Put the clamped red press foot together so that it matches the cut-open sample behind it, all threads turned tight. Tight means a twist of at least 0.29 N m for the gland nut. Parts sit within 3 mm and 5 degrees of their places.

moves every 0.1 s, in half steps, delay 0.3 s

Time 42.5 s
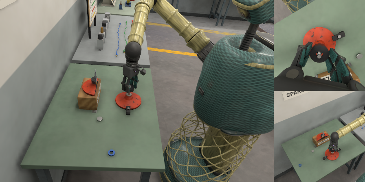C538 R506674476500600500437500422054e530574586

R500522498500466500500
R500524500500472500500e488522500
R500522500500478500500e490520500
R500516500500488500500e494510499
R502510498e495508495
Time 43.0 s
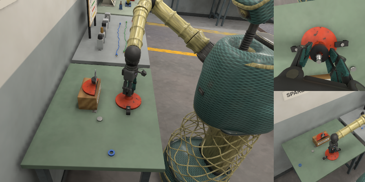C538 R506680476500600500465500406054e527579586

R502506498
R500506500500506500500
R500504500500542500500
R500502500500582502500e506478489
R500502500500602500500
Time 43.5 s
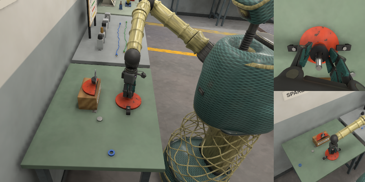C538 R506684476500600500471500404054e525582586

R500502500500606500500e508472483
R500502500498606500500
R500502500498604500500e510470484
R500502500500604502500e510470482
R500502500500604500500
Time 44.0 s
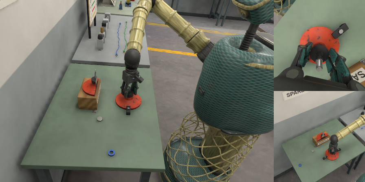C538 R506684476500600500411500454054e527577583

R500502500500604500500e513462476
R500502500500604500500
R500502500500604500500e516460473
R502502500500604500500
R502502500500604502500e519460469
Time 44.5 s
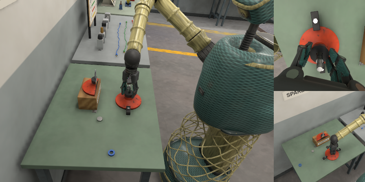C538 R506684476500600500412500548054e530568578

R502502500498604502500
R502502500498604500500
R502502500498604500500e522452454
R502502500498604500500
R502502500498602500500e528454446
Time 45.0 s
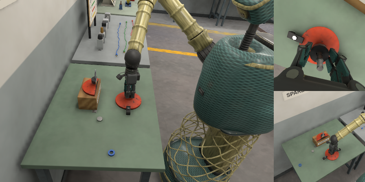C538 R506684476500600500491500600054e535556569

R502502500498604500500e530456443
R502502500498604500500e532454435
R502502498500604500500e534454425
R502502498500596500500
R502502498500560502500e522474452
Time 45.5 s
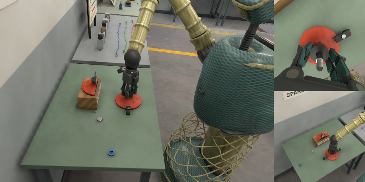C538 R506684476500600500578500563054e542543555

hold
R502502500500502500500
hold
hold
R502502498500498500510
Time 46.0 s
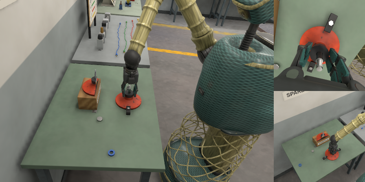C538 R506684476500600500599500512054e548535542

hold
hold
hold
R502500500500492500500
R502500500502454500500
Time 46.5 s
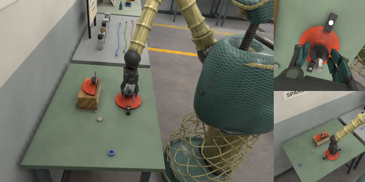C538 R506684476500600500599500512064e548535542

R500500500502414500500e471536559
R498500500500396500500
R498500502500392500500e464552576
R500500500500390500500
R500500498500392500500e469554563
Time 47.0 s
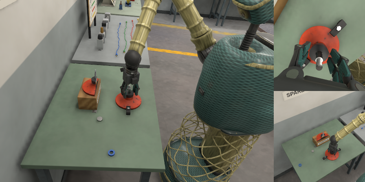C538 R507684476500600500585500553064e545539548

R500500498500392500500e470556557
R500500500502392500500e473554552
R502500500502392500500
R502500498502392500500e478548538
R500500498500390500500
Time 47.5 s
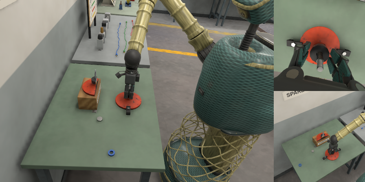C538 R506684476500600500498500600064e536553566

R500500500500392498500e481546533
R500500500502394500500
R500500500502396500500e486538528
R500500498500396500500
R500500500500396500500e487538522
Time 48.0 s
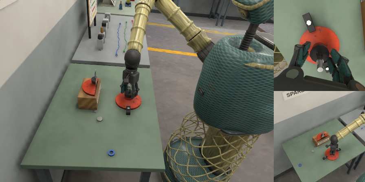C538 R507684476500600500414500551064e530566577

R500500500502396500500
R500500500502396500500e490532518
R500500498500398500500
R500500500500398500500e492530517
R500500498500396500500e491532514
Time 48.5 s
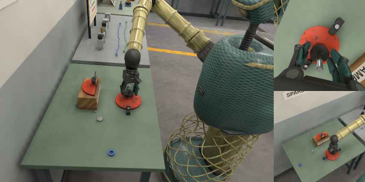C538 R506684476500600500410500456064e527575582

R502500498502396500500
R500500500502396500500e492526511
R500498500500396500500
R500500500500396500500e494528511
R500500500502396500500
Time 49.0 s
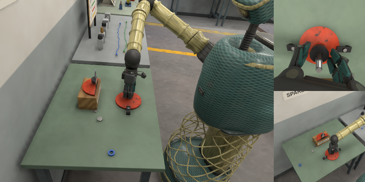C538 R507684476500600500486500401064e525583586

R500500500502396500500e494524509
R500500498500396500500
R500500500500410500500e495522505
R500500498500450500500
R500500498500484500500
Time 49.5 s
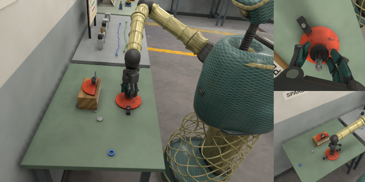C538 R506684476500600500575500434064e523590589

hold
hold
hold
hold
R502500500
hold
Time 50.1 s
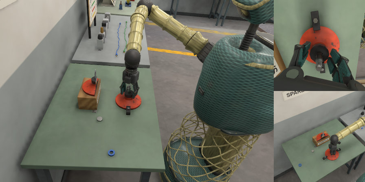C538 R506684476500600500592500461064e522592590

R500500500
hold
R500500500
R500500500500500500481
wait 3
R500500500500502500500
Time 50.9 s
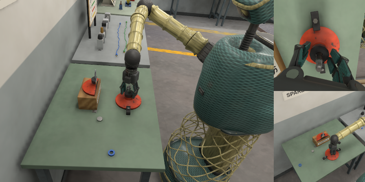C538 R506684476500600500592500461064e522592590

R500500500500532500500
R500500500500574500500e503486495
R500500500500598500500
R500500500500604500500e504480493
R500500500500604500500
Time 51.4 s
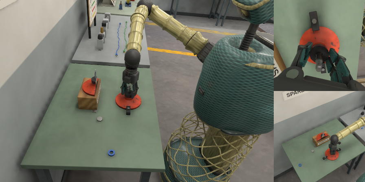C538 R506684476500600500588500452054e523592590

R500500500498604500500e506480491
R500500500498604500500
R500500500498604500500e508478493
R500500500498604500500
R500500502498604502500e509476494
